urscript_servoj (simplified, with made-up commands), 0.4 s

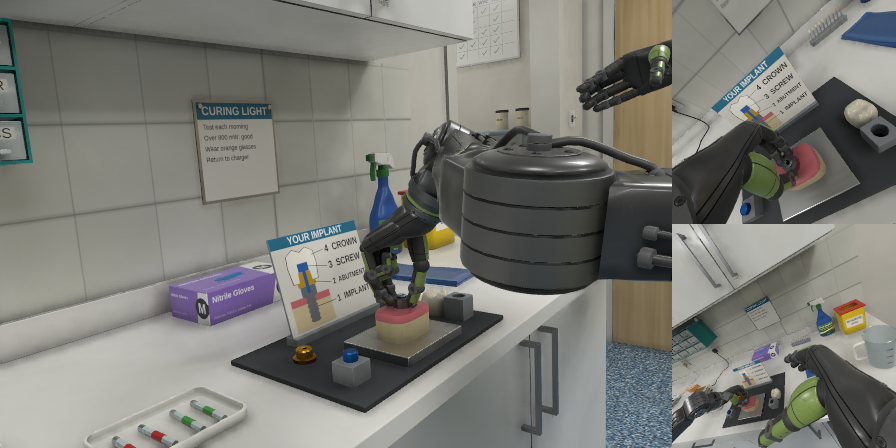R joints 78 45 -22 107 -96 82 -96, 478 -143 358, 9 89 -45, 99 -11 -2, 96, tips 15 -12 123, 21 106 124, 4 106 125, -13 107 122, -28 104 102. L joints 96 46 -87 91 63 -77 59, 596 251 77, -1 0 -100, -98 -21 1, 16, tips 18 -31 124, 24 -65 126, 5 -59 123, -10 -41 57, -22 -41 53. Torso joints 356. Camera 78 753 292, 79 -60 -14, -61 -79 -7
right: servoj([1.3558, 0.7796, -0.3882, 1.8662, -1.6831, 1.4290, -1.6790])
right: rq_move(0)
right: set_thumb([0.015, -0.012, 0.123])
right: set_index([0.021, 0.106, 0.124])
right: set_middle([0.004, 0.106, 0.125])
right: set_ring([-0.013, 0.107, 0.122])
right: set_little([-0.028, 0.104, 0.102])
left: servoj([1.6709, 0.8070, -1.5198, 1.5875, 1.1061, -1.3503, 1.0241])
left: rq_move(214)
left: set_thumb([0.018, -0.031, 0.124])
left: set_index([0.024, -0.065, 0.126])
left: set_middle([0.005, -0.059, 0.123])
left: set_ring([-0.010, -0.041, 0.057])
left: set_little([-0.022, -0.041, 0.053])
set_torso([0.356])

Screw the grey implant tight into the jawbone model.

right: servoj([1.3437, 0.7839, -0.3853, 1.8735, -1.6839, 1.4233, -1.6803])
left: servoj([1.6280, 0.8823, -1.4697, 1.5314, 1.3439, -1.1196, 0.4415])
left: rq_move(255)
left: set_thumb([0.013, -0.050, 0.117])
left: set_index([0.022, -0.050, 0.121])
left: set_middle([0.006, -0.058, 0.123])
left: set_ring([-0.010, -0.042, 0.056])
left: set_little([-0.021, -0.041, 0.052])
set_torso([0.359])
